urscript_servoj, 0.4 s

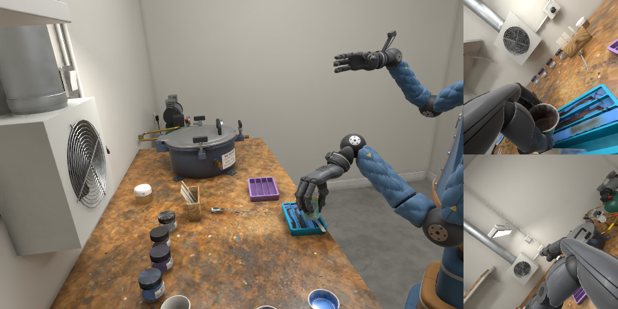R joints 45 38 -20 124 -99 48 -96, 450 -77 450, -16 99 -2, 99 15 -2, 96, tips 17 -13 122, 29 106 124, 6 107 125, -18 107 121. L joints 10 3 -16 117 -54 -107 46, 422 325 75, -3 37 -93, -51 -80 -30, 38, tips 17 -17 124, 26 -71 125, 6 -71 125, -14 -64 121. Torso joints 459. Camera 117 1024 529, 60 -72 -35, -78 -62 -7
servoj([0.7816, 0.6661, -0.3449, 2.1692, -1.7259, 0.8447, -1.6706]) # right
rq_move(0) # right
set_thumb([0.017, -0.013, 0.122]) # right
set_index([0.029, 0.106, 0.124]) # right
set_middle([0.006, 0.107, 0.125]) # right
set_ring([-0.018, 0.107, 0.121]) # right
servoj([0.1739, 0.0606, -0.2827, 2.0443, -0.9368, -1.8714, 0.8112]) # left
rq_move(155) # left
set_thumb([0.017, -0.017, 0.124]) # left
set_index([0.026, -0.071, 0.125]) # left
set_middle([0.006, -0.071, 0.125]) # left
set_ring([-0.014, -0.064, 0.121]) # left
set_torso([0.459])

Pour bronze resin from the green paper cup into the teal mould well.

servoj([0.1756, 0.0652, -0.2697, 2.0463, -0.9231, -1.8616, 0.8138]) # left
rq_move(195) # left
set_thumb([0.017, -0.020, 0.124]) # left
set_index([0.026, -0.069, 0.125]) # left
set_middle([0.006, -0.070, 0.125]) # left
